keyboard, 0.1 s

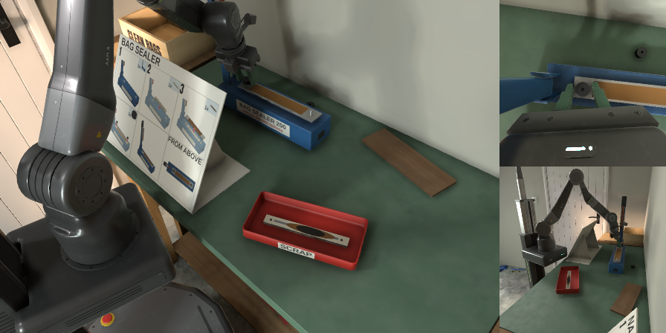R -56 633 986, 18 94 29, 85 0 -53, 36. Base. Camera 736, -5 71 70, 100 7 0

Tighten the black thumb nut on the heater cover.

> f1 q8
